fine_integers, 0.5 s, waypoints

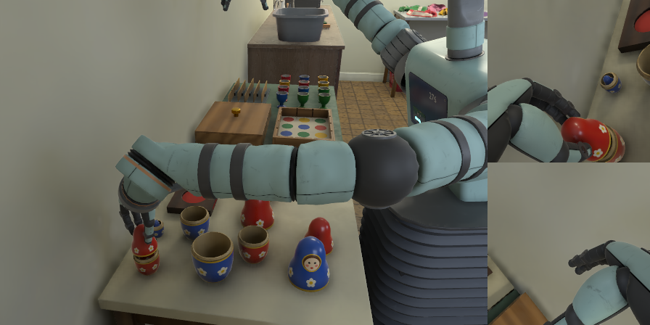R 534 -224 404, 0 0 -100, 100 0 0, 81, tips 13 -10 103, 18 89 104, 3 90 105. L 719 258 89, 0 0 -100, -71 71 0, 26, tips 12 -20 105, 20 -58 105, 5 -58 105. Base. Camera 531 755 508, 1 -87 -49, -100 -1 -1
53351,-22406,40430,22218,22204,31,8060,1259,-1034,10330,1784,8897,10428,338,8962,10529,71948,25808,8876,12023,-29020,4,2568,1187,-1951,10453,1995,-5782,10543,503,-5774,10535,0,0,0

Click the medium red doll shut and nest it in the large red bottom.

53345,-22404,40434,22214,22198,35,8060,1258,-1032,10331,1784,8896,10429,337,8961,10529,72015,25819,6997,12015,-28983,84,1067,1282,-3431,10121,1901,-5055,10305,514,-5011,10271,-6,-6,-1
